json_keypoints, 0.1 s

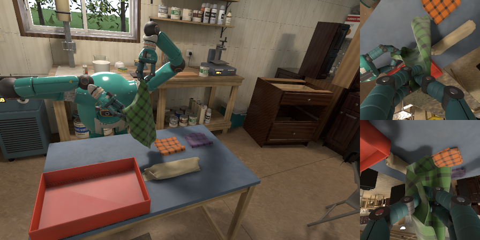R 479 35 227, 41 67 -62, -86 51 -2, 0, tips 0 -5 142, 12 8 145, -12 6 144. L 485 133 403, 28 -18 -94, 68 73 6, 0, tips 0 0 144, 12 -4 148, -12 -6 147. Base. Camera 1376 -113 689, -79 40 -46, 40 91 11
{"right": {"points": [429.7, -45.6, 301.0, 487.3, 29.9, 226.9, 470.0, 40.0, 226.5], "thumb": [0.0, -4.6, 142.3], "index": [11.5, 7.6, 144.6], "middle": [-11.5, 5.8, 143.9]}, "left": {"points": [451.8, 154.9, 516.0, 491.9, 140.5, 403.3, 478.3, 125.9, 402.2], "thumb": [0.0, -0.3, 144.5], "index": [11.5, -4.4, 148.0], "middle": [-11.5, -5.8, 147.2]}, "base": [0.0, 0.0, 0.000]}

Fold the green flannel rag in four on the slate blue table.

{"right": {"points": [434.5, -60.8, 307.4, 482.7, 18.4, 230.6, 464.5, 26.6, 230.2], "thumb": [0.0, 10.3, 133.3], "index": [11.5, -4.9, 138.4], "middle": [-11.5, -4.7, 138.5]}, "left": {"points": [448.1, 154.0, 513.9, 487.5, 139.6, 401.1, 472.5, 126.5, 399.3], "thumb": [0.0, -21.5, 131.2], "index": [11.5, 15.6, 136.8], "middle": [-11.5, 13.0, 137.3]}}
